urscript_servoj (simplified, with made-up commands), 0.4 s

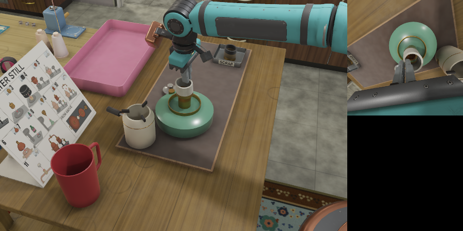R joints -24 12 88 -8 80 5, 731 266 183, 5 -13 -99, -35 93 -14, 5. Base. Camera 58 835 857, 58 -44 -69, -61 -79 -1
servoj([-0.4198, 0.2141, 1.5322, -0.1378, 1.3996, 0.0833])
rq_move(244)
set_base([0.000, 0.000, 0.0000])

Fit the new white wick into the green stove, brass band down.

servoj([-0.3747, 0.2159, 1.5470, -0.0294, 1.3765, 0.0206])
rq_move(243)
